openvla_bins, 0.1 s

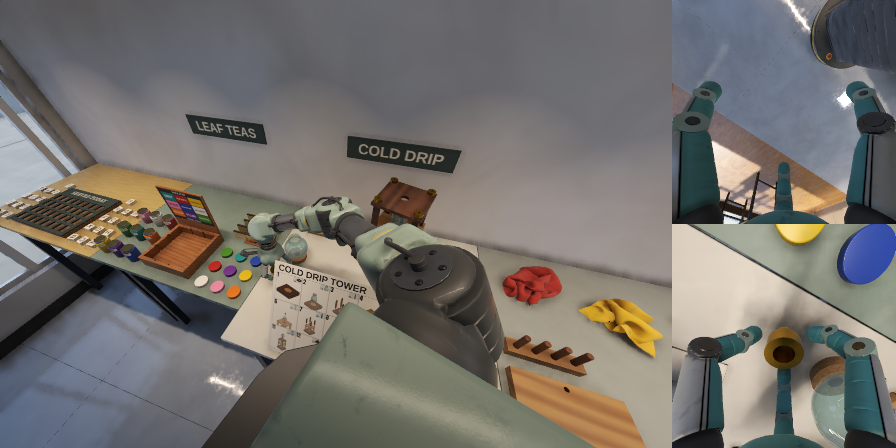R -234 179 877, -1 73 69, 36 -64 68, 58, tips 0 -37 147, 32 19 147, -32 19 147. L -355 576 -138, 0 73 69, 55 -57 61, 142, tips 0 82 147, 71 -41 147, -71 -41 147. Base. Head -57 43. Camera 775, 0 -73 -69

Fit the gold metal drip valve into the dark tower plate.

128 128 128 128 128 128 92 128 133 128 125 126 128 132 126 128 128 128 128 128 128 128 255 128 128 128 128 128 128 128 128 128 128 128 128 128 128
